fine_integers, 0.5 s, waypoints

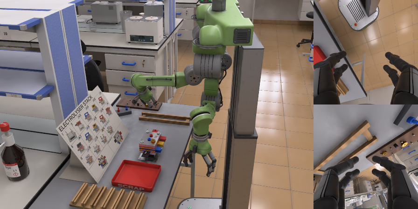R 395 -283 107, -17 -52 -84, 71 -66 26, 31, tips 18 -24 146, 18 23 146, -18 23 146, -18 -24 146. L 113 347 131, 0 0 -100, -83 56 0, 93, tips 18 54 147, 18 -54 147, -18 -55 146, -18 55 147. Base. Camera 180 1517 1076, 8 -88 -48, -100 -8 -4
39463,-28343,10727,24663,9736,-5049,3085,1797,-2359,14621,1842,2326,14639,-1842,2312,14645,-1842,-2386,14648,11320,34716,13103,14775,-27719,6,9259,1839,5417,14658,1842,-5441,14674,-1842,-5461,14647,-1842,5479,14653,0,0,0

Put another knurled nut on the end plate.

40306,-33732,9316,27972,1166,-4267,3090,1797,-2355,14624,1842,2365,14635,-1842,2363,14608,-1842,-2336,14597,11326,34703,13101,14770,-27713,-11,9291,1839,5412,14660,1842,-5493,14664,-1842,-5514,14636,-1842,5547,14644,1,-1,1
